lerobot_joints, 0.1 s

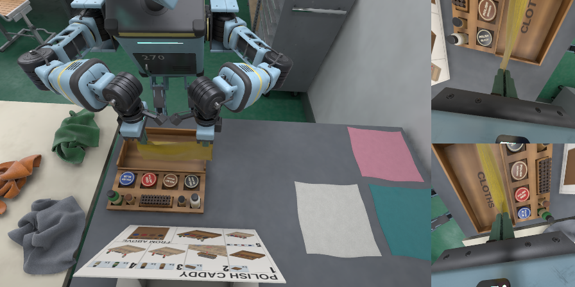R joints 127 14 -83 79 95 -100 -19, 551 -41 184, 1 0 -100, 100 -10 1, 2. L joints 123 29 -77 85 92 -104 -39, 567 159 185, 0 -1 -100, -100 9 0, 2. Torso joints 362. Base. Camera 952 142 770, -54 7 -84, 6 100 4
{"right_j1.pos": 127.5, "right_j2.pos": 14.0, "right_j3.pos": -83.3, "right_j4.pos": 78.9, "right_j5.pos": 95.0, "right_j6.pos": -99.5, "right_j7.pos": -18.6, "right_grip.pos": 2, "left_j1.pos": 123.1, "left_j2.pos": 29.4, "left_j3.pos": -77.0, "left_j4.pos": 84.6, "left_j5.pos": 91.6, "left_j6.pos": -104.3, "left_j7.pos": -39.3, "left_grip.pos": 2, "t1.pos": 362.0, "forward.pos": 0.0, "left.pos": 0.0, "turn_left.pos": 0.0}

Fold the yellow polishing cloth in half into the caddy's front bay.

{"right_j1.pos": 127.5, "right_j2.pos": 13.9, "right_j3.pos": -83.3, "right_j4.pos": 78.8, "right_j5.pos": 95.0, "right_j6.pos": -99.6, "right_j7.pos": -18.6, "right_grip.pos": 0, "left_j1.pos": 123.1, "left_j2.pos": 29.5, "left_j3.pos": -77.0, "left_j4.pos": 84.7, "left_j5.pos": 91.6, "left_j6.pos": -104.4, "left_j7.pos": -39.4, "left_grip.pos": 0, "t1.pos": 361.9, "forward.pos": 1.7, "left.pos": -13.5, "turn_left.pos": 0.0}
